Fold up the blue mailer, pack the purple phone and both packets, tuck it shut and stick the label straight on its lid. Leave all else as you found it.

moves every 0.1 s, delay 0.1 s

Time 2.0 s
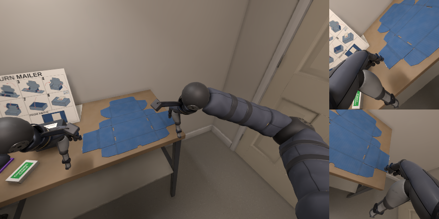C537 R511592348500600500477500597096t515488623i521606624m504606625r487607622l472604602e593570316 L420598320500600500523500403096t515512623i521394624m504394625r488393622l472396602e373585246 E487537

hold
R500498500 L500498500
R500492500e500492500 L500492500e500492500
R500485500e500484500 L500485500e500484499
R500479500e500479500 L500479499e500479500
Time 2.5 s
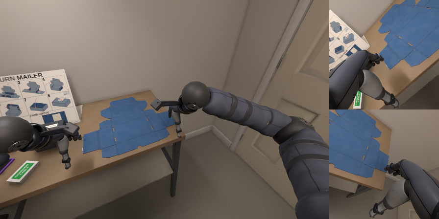C537 R511592348500600500477500597096t515488623i521606624m504606625r487607622l472604602e593571316 L420597320500600500523500403096t515512623i521394624m504394625r488393622l472396602e373586246 E487537

R500474499e499478501 L500474499e500478502
R500474500e499478501 L500474500e500478502
R500479500e500479500 L500479500e500479501
R500482500e501481500 L501482500e500481500
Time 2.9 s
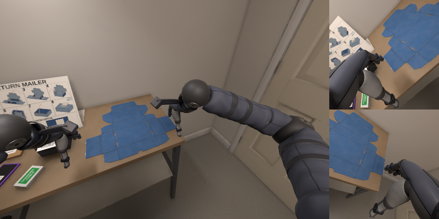C537 R511591348500600500477500597096t515488623i521606624m504606625r487607622l472604602e593570317 L420596320500600500523500403096t515512623i521394624m504394625r488393622l472396602e373585247 E487537

R500481500e500481500 L501481500e500481500
R500480500e500480500 L500480500e500481500
R500480499e500481500 L500481500e500481500
R500481500e500481500 L500481500e500481500
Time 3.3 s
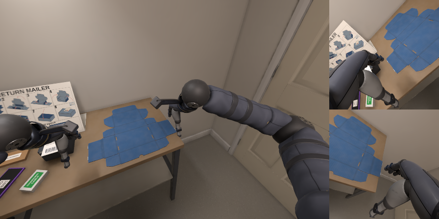C537 R511590348500600500477500597096t515488623i521606624m504606625r487607622l472604602e593570317 L420596320500600500523500403096t515512623i521394624m504394625r488393622l472396602e373585247 E487537

R500482500e500481500 L500481500e500481500
R501485500e501483499 L500485500e500483498
R501491500e502488498 L500491500e500487496
R500497500
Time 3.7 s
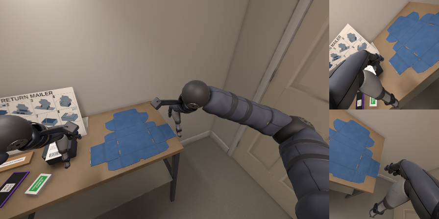C537 R511592348500600500477500597096t515488623i521606624m504606625r487607622l472604602e593571316 L420597321500600500523500403096t515512623i521394624m504394625r488393622l472396602e373586247 E487537

hold
hold
hold
hold
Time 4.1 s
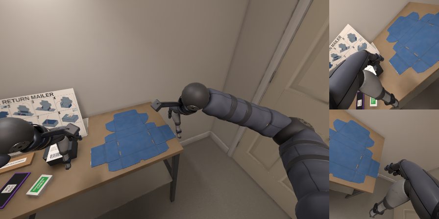C537 R511593348500600500477500597096t515488623i521606624m504606625r487607622l472604602e593570316 L420598320500600500523500403096t515512623i521394624m504394625r488393622l472396602e373585246 E487537

B500500496
B500500483
B500500466
R503500500 L502500501 B500500450
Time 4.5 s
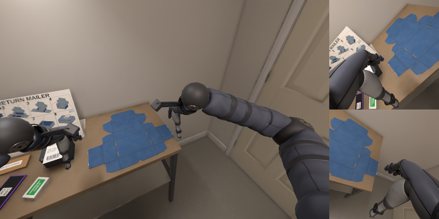C537 R511593348500600500477500597096t515488623i521606624m504606625r487607622l472604602e592570318 L420598321500600500523500403096t515512623i521394624m504394625r488393622l472396602e373585245 E487537

L503500501 B500500441
B500500437
B500500439
B500500447
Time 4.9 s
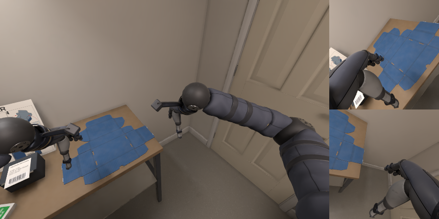C537 R511593348500600500477500597096t515488623i521606624m504606625r487607622l472604602e591570318 L420598321500600500523500403096t515512623i521394624m504394625r488393622l472396602e372585243 E487537

B500500460
B500500476
R498500500 B502500492
L498500499 B510500500
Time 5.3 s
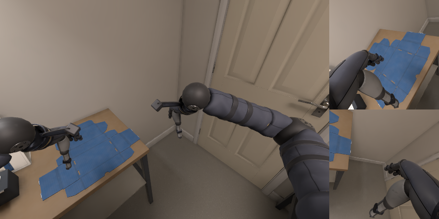C537 R511593348500600500477500597096t515488623i521606624m504606625r487607622l472604602e593570316 L420598321500600499523500403096t515512623i521394624m504394625r488393622l472396602e372585246 E487537

B523500502
B536500501
B546500501
L500502504 B554500501
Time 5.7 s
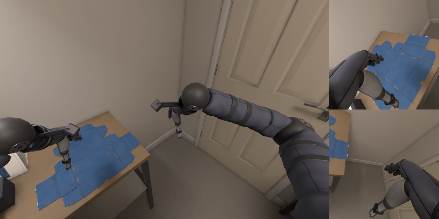C536 R511592349500600500477500597096t515488623i521606624m504606625r487607622l472604602e594571315 L420598321500600500523500403096t515512623i521394624m504394625r488393622l472396602e373585245 E487537

B559500501
B561500501
B559500501
B554500501
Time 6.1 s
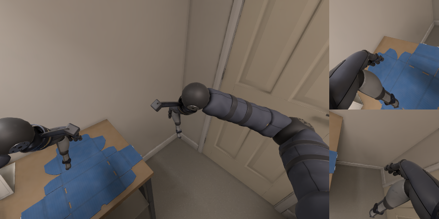C537 R511593348500600500477500597096t515488623i521606624m504606625r487607622l472604602e594570313 L420598320500600500523500403096t515512623i521394624m504394625r488393622l472396602e374585243 E487537

B547500500
B537500500
B524500500
B511500501
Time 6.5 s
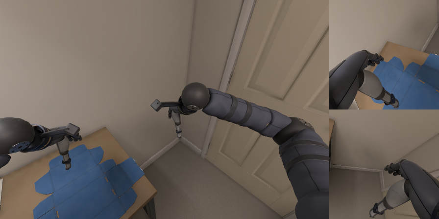C537 R511593348500600499477501597096t515488623i521606624m504606625r487607622l472604602e594570314 L420598320500600499523499403096t515512623i521394624m504394625r488393622l472396602e373585244 E487537

B502500506
B499500517
B499500532
R497500501 L498500500 B500500546
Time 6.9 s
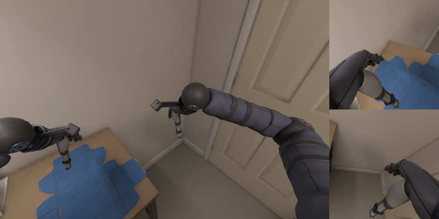C536 R511592348500600500477500597096t515488623i521606624m504606625r487607622l472604602e594571316 L420598321500600500523500403096t515512623i521394624m504394625r488393622l472396602e373585249 E487537

L497501501 B500500556
R498500500 B500500564
L499499498 B500500569
R500499498 B500500572
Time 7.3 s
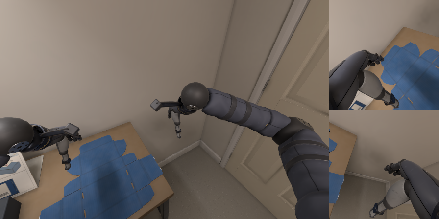C537 R510593348500600500477500597096t515488623i521606624m504606625r487607622l472604602e596570313 L419598320500600499523499403096t515512623i521394624m504394625r488393622l472396602e374585249 E487537

L500500499 B500500570
B500500566
B500500559
B500500549
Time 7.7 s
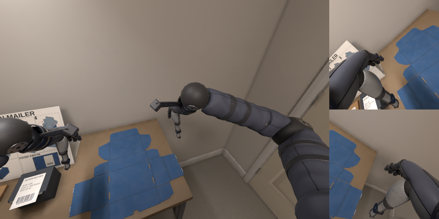C537 R510593348500600500477500597096t515488623i521606624m504606625r487607622l472604602e595570314 L419598320500600500523500403096t515512623i521394624m504394625r488393622l472396602e373585249 E487537

B500500537
R502500500 L502500501 B500500523
B500500509
R503500501 L502499501
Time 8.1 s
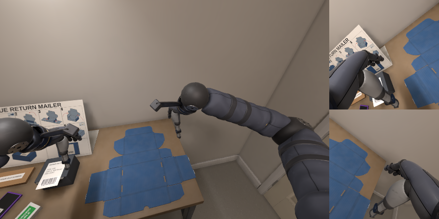C537 R511593348500600500477500597096t515488623i521606624m504606625r487607622l472604602e593570316 L420598320500600500523500403096t515512623i521394624m504394625r488393622l472396602e373585246 E487537

R502500500
L501500500
hold
hold
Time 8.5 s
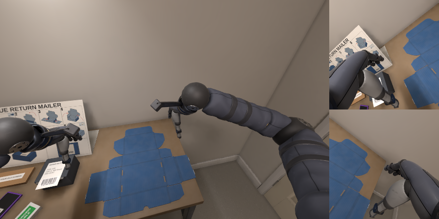C537 R511593348500600500477500597096t515488623i521606624m504606625r487607622l472604602e593570316 L420598320500600500523500403096t515512623i521394624m504394625r488393622l472396602e373585246 E487537

hold
hold
E509503
E533513
E564526
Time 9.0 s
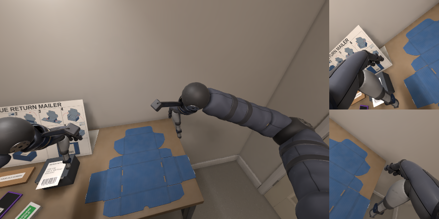C537 R512593348500600500478500597096t515488623i521606624m504606625r487607622l472604602e594570315 L420598321500600500522500403096t515512623i521394624m504394625r488393622l472396602e373585247 E487537

E590536
E598539
E585533
E555522
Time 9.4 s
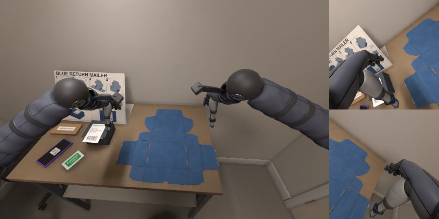C544 R550590339500600500511500599096t515488623i521606624m504606625r487607622l472604602e617567282 L455595344500600500489500401096t515512623i521394624m504394625r488393622l472396602e386582289 E506544

hold
hold
hold
hold
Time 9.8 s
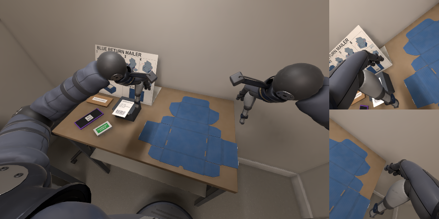C549 R570588329500600500529500596096t515488623i521606624m504606625r487607622l472604602e625566260 L478594351500600500471500404096t515512623i521394624m504394625r488393622l472396602e400581311 E517549

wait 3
Li499500500m500507500r500502500
Li497500500m500533494r500520501l501508504
Li495500500m501555473r501552487l503537506
Li495500500m502550457r502562457l507561486
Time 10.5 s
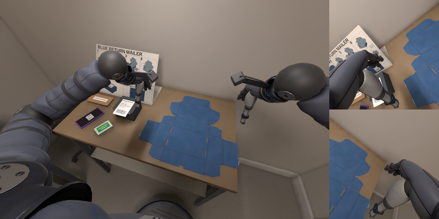C549 R571588329500600500529500596096t515488623i521606624m504606625r487607622l472604602e625566260 L478593351500600500471500404092t515512623i519394624m504417623r488407623l473401605e400581311 E517549

Lm502527461r502541447l506553460
Ll505526456
Lm500503492r501501488
Lm500501495r500500498
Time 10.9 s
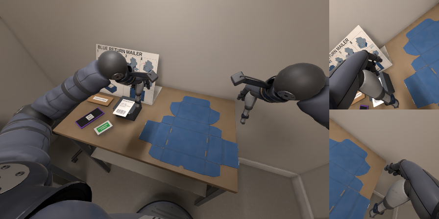C549 R571588329500600500529500596096t515488623i521606624m504606625r487607622l472604602e625566260 L478593351500600500471500404072t515512623i515395624m506456579r490460570l479462567e400581311 E517549

Lm500500496r500500498
Ri499500500m500496500 Lr500500498l500500498
Ri497500500m500476497r500484501l500495502 Lr500500498
Ri496500500m501450480r500456492l502471507 Lr500500498l500500498
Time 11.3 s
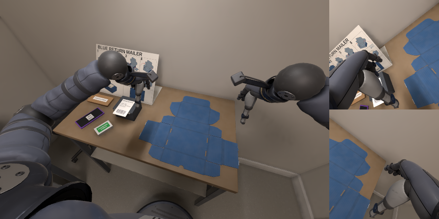C549 R571588329500600500529500596096t515488623i521606624m504603625r487606622l472604602e625566260 L478593351500600500471500404072t515512623i515395624m506456574r490460568l479462562e400581311 E517549

Ri495500500m502446456r502438465l506442491
Rm502466457r503453448l507442463 Ll500500499
Rm501488474r502479458l505468455 Ll500499499
Rr501497481l501493470
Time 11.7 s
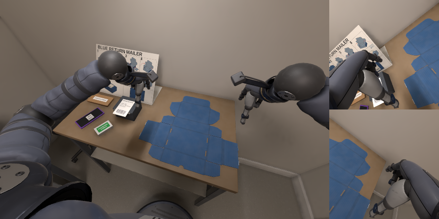C549 R571588329500600500529500596072t515488623i515605624m506545581r490540579l479539582e625566260 L478593351500600500471500404072t515512623i515395624m506456574r490460566l479462561e400581311 E517549

Rm500499495l500501487
Rr500500498
Rr500501496
hold
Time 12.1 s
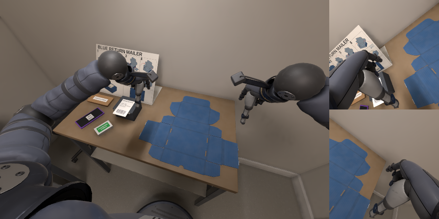C549 R571588329500600500529500596072t515488623i515605624m506544575r490539569l479539560e625566260 L478593351500600500471500404072t515512623i515395624m506456574r490460566l478461560e400581311 E517549

Rr500500498
hold
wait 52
R503506496501492500500t500505502i500489502 L499505499501508499500t500495502i500511502
R505513493502485501500t500512501i500483498 L498511498501515499500t500488501i500517498
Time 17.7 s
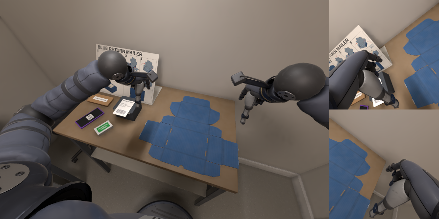C549 R571588329500600500528500596071t515488623i515605624m506544574r490540566l479539560e625566260 L478594351500600500469500405072t515512623i515395624m506456574r490460566l478461560e400581311 E517549

R506515491502483501500i500484496 L498513497501517498500i500516496
R507515491502482501500t500511499i500488488 L498512498501518498500t500489499i500512488
R506515493502482501500t500510494i501488485 L498513498501518498500t500490494i501512485
R506516493501483501500t500512487i501489488 L498513499501517498500t500488487i501511488
